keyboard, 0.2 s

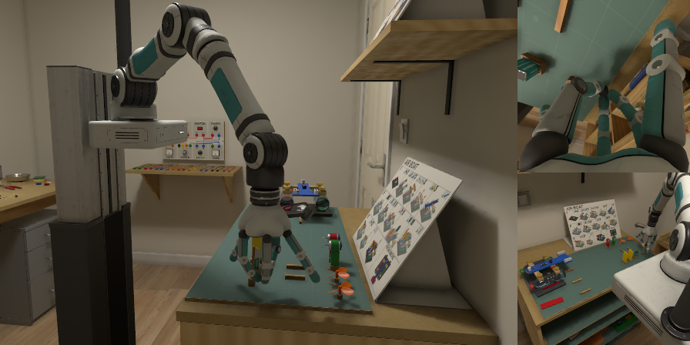R 15 322 726, 1 100 0, -52 0 -85, 11, tips 0 -12 146, 99 -32 141, 8 11 147, -8 12 146, -100 -33 140. Base. Camera 1245, 0 15 99, 100 -1 0

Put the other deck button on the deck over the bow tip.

> r13 x11 index 1 0 -1
